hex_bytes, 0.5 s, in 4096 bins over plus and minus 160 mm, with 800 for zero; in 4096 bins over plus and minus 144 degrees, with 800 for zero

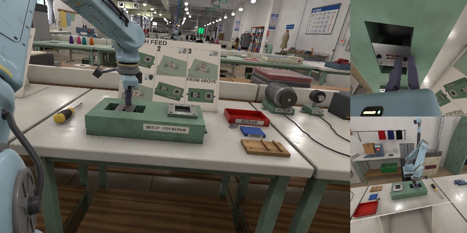R -138 220 684, 0 100 0, -31 0 95, 15. Base. Camera 298, 3 36 93, 100 -8 0

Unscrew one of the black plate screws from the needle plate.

7AB7D18038027FFB90CC4800800800
